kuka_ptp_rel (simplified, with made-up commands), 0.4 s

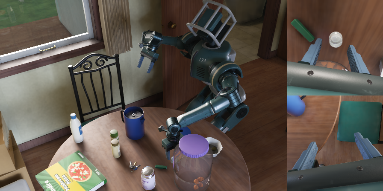R joints 88 45 -58 127 -101 99 56, 424 -128 244, 50 19 -84, 36 -93 1, 80. L joints -54 123 31 84 -67 67 -68, 476 445 55, -1 1 -100, -98 -17 1, 55. Torso joints 259. Base. Camera 956 1509 1317, -24 -76 -60, -94 34 -5

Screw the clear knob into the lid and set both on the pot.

L: PTP_REL {A1 -3.67, A2 0.70, A3 -0.34, A4 -0.69, A5 -0.02, A6 -3.69, A7 -0.07}
